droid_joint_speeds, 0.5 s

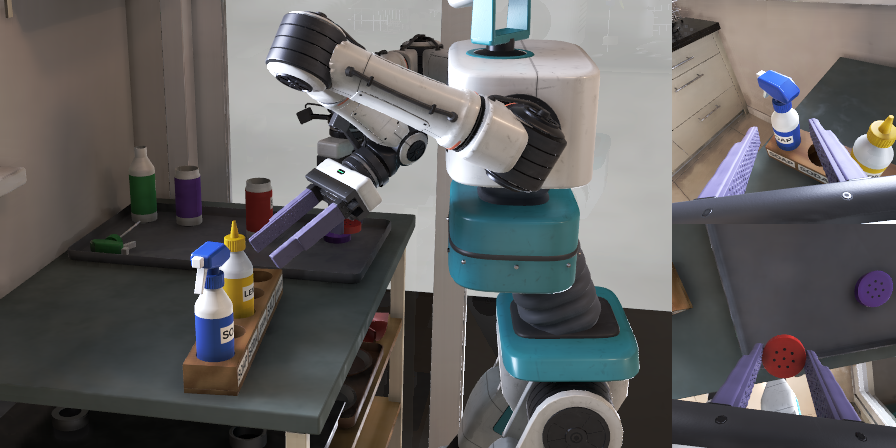R joints 85 66 -86 135 87 -91 96, 321 -245 94, 0 0 -100, -46 -89 0, 54. L joints 117 12 -118 141 69 -111 158, 397 184 192, 71 46 -53, 55 -84 0, 65. Torso joints 338. Base. Camera 167 1596 701, 9 -95 -31, -100 -9 0

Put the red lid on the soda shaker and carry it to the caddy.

[0.10, -0.01, 0.10, 0.00, 0.16, -0.11, 0.01, 0.68, 0.00, 0.00, 0.00, 0.00, 0.00, 0.00, 0.00, 0.49, 0.000, 0.000, 0.000, 0.000]
